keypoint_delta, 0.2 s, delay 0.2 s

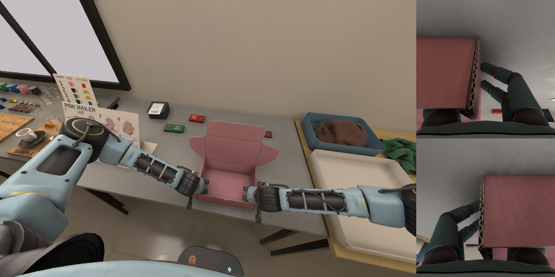R 201 655 240, 7 92 39, -98 0 18, 4, tips 19 -10 127, 19 10 128, -19 9 127, -19 -10 127. L -54 657 285, 6 92 38, -99 0 16, 7, tips 19 -2 126, 19 -25 130, -19 -26 130, -19 -3 127. Base. Camera 1483, 0 75 66, 100 0 0

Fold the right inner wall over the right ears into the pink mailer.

R499500499495499502504499500t500501500i500494497m500486492r500507497 L507500499467500505530500495t500522504i500491501m500492501r500525504 B500500500
